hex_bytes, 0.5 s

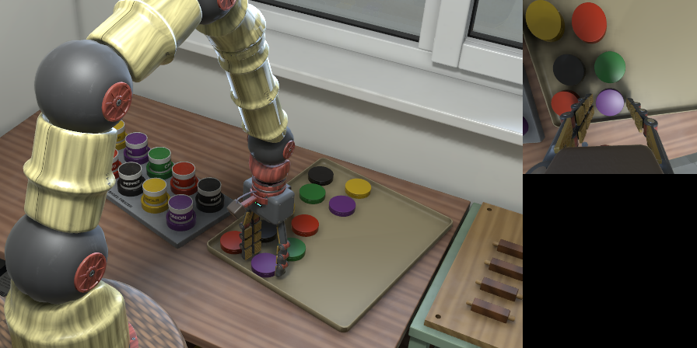R 33 1084 1156, -1 100 -1, 70 0 -71, 68. Base. Camera 1117, 1 60 80, 100 -2 0

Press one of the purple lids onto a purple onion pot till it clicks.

8007FC83B8008008009D4800800800
